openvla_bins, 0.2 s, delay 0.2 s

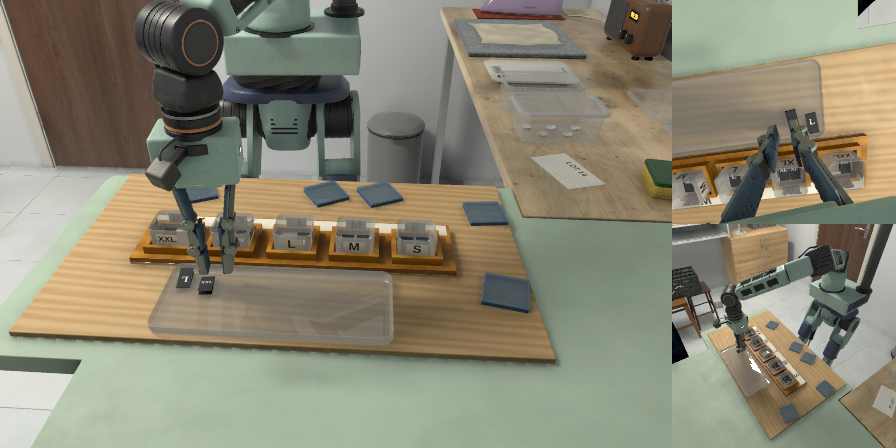R -158 42 710, 0 83 56, -100 3 -4, 19. Base. Camera 492, 0 -83 -56

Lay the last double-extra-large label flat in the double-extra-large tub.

128 133 132 128 127 127 46 128 128 128
